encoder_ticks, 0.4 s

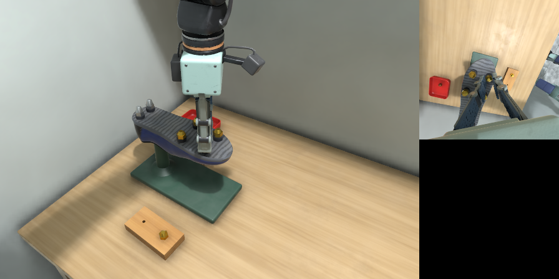R joints -19 42 -6 68 4 70 59, 612 159 207, -1 0 -100, -72 -69 1, 18. Torso joints 357. Base. Camera 322 -182 580, 51 57 -64, 74 -67 -1
1837,2527,1984,2826,2092,2848,2721,18,357,0,0,2048

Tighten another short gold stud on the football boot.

1832,2527,1975,2826,2100,2847,2760,0,357,0,0,2048
